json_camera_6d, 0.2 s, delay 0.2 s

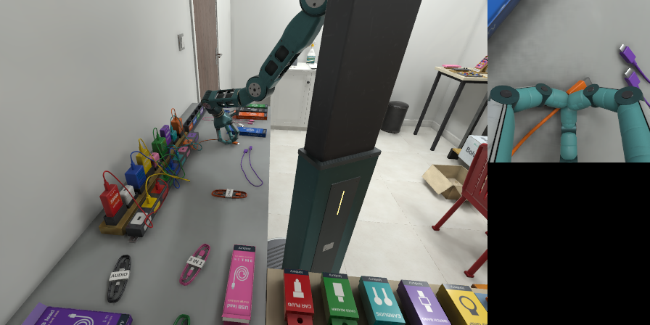R -54 -98 1251, 41 87 28, 0 31 -95, 1, tips 0 -10 137, 6 3 134, -9 5 137. Base. Camera 580, 1 -85 -53
{"arm": {"position": [-0.054, -0.098, 1.251], "rotation": [0.912, -0.390, -0.128, -0.001, 0.310, -0.951], "gripper": 0.001, "thumb": [0.000, -0.010, 0.137], "index": [0.006, 0.003, 0.134], "middle": [-0.009, 0.005, 0.137]}, "base": [0.000, 0.000, 0.000]}

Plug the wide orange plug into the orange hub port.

{"arm": {"position": [-0.052, -0.112, 1.243], "rotation": [0.909, -0.395, -0.133, -0.004, 0.311, -0.950], "gripper": 0.000, "thumb": [0.000, -0.004, 0.133], "index": [0.001, 0.001, 0.132], "middle": [-0.001, 0.001, 0.131]}, "base": [0.000, 0.000, 0.000]}
